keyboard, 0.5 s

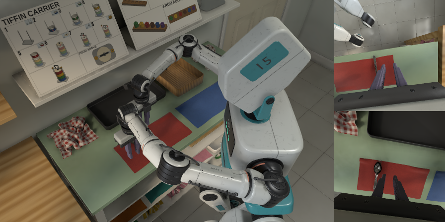R -104 1059 883, 0 100 0, 74 0 67, 27. L -138 1048 710, 0 100 0, -76 0 -65, 28. Base. Camera 1942, 0 74 67, 100 0 0

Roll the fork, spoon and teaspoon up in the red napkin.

R> a34 f6 s22 e1 L> d1 f21 s1
